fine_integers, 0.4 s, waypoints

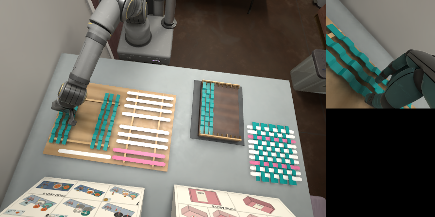R 545 -206 58, 0 0 -100, -4 -100 0, 12, tips 13 22 104, 13 57 105, 6 37 62. Base. Camera 708 170 690, -33 1 -94, -10 99 5
54461,-20601,5784,-31371,552,69,1182,1263,2217,10447,1288,5662,10525,566,3656,6199,0,0,0

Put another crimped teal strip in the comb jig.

54573,-20254,3534,-31457,568,23,1168,1276,2211,10444,1249,5646,10521,563,3657,6210,9,-12,0
